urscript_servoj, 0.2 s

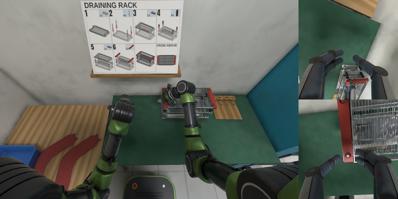R joints -4 13 99 40 -95 99, 584 -112 983, 22 1 -98, 1 -100 -1, 37, tips 0 -28 145, 12 26 146, -12 26 146. L joints -23 -5 131 -27 -78 -153, 487 121 1064, 26 4 -96, 95 16 26, 22, tips 0 20 145, 12 -19 146, -12 -19 146. Torso joints 721. Base. Head 0 55. Camera 106 0 1716, 57 0 -82, 0 -100 0
servoj([-0.0772, 0.2329, 1.7244, 0.6949, -1.6543, 1.7243]) # right
rq_move(180) # right
set_thumb([0.000, -0.028, 0.145]) # right
set_index([0.012, 0.026, 0.146]) # right
set_middle([-0.012, 0.026, 0.146]) # right
servoj([-0.4084, -0.0798, 2.2938, -0.4782, -1.3573, -2.6762]) # left
rq_move(210) # left
set_thumb([0.000, 0.020, 0.145]) # left
set_index([0.012, -0.019, 0.146]) # left
set_middle([-0.012, -0.019, 0.146]) # left
set_torso([0.721])
set_base([0.000, 0.000, 0.0000])
set_head([-0.0013, 0.9586])

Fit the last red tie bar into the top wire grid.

servoj([-0.0794, 0.2341, 1.7371, 0.6950, -1.6637, 1.7349]) # right
rq_move(142) # right
set_thumb([0.000, -0.041, 0.145]) # right
set_index([0.012, 0.040, 0.146]) # right
set_middle([-0.012, 0.040, 0.146]) # right
rq_move(171) # left
set_thumb([0.000, 0.034, 0.145]) # left
set_index([0.012, -0.033, 0.146]) # left
set_middle([-0.012, -0.033, 0.146]) # left
set_base([0.000, 0.000, 0.0003])
